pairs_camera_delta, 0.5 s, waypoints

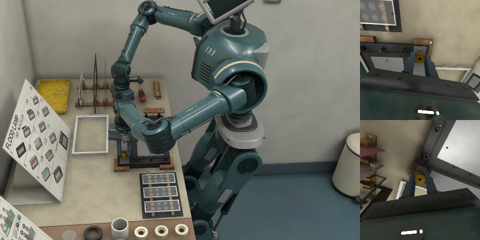R -253 -44 1808, -6 79 60, 67 48 -56, 25. L -216 125 1580, -7 81 59, -100 -9 -1, 24. Base. Camera 1124, 7 -80 -59

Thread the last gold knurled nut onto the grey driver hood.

R: position x=+0 y=+1 z=+2 rotation rx=-0.5 ry=+0.0 rz=-0.1 grip=-12 | L: position x=+0 y=+0 z=+0 rotation rx=+0.4 ry=+0.1 rz=-0.3 grip=-12 | base forward=+0 left=+0 turn_left=+0.0
